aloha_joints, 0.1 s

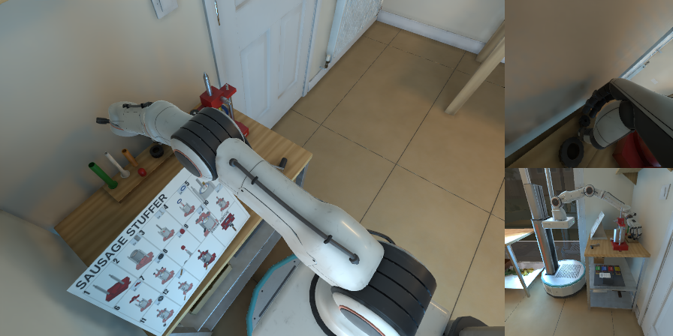R joints 0 69 53 -61 54 80, 872 -103 806, 6 1 -100, 46 -89 2, 36, tips 22 38 177, 33 95 178, 9 95 178, -14 57 94, -31 55 85. Torso joints 571. Base. Camera 162 152 1614, 36 -37 -86, -77 -63 -5
[-0.003, 1.211, 0.919, -1.066, 0.935, 1.390, 0.26, 0.022, 0.038, 0.177, 0.033, 0.095, 0.178, 0.009, 0.095, 0.178, -0.014, 0.057, 0.094, -0.031, 0.055, 0.085, 0.571, 0.000, 0.000, 0.000]

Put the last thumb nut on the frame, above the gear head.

[-0.002, 1.215, 0.919, -1.069, 0.930, 1.397, 0.26, 0.022, 0.038, 0.177, 0.033, 0.095, 0.178, 0.009, 0.095, 0.178, -0.014, 0.057, 0.094, -0.030, 0.055, 0.085, 0.571, 0.000, 0.000, 0.000]
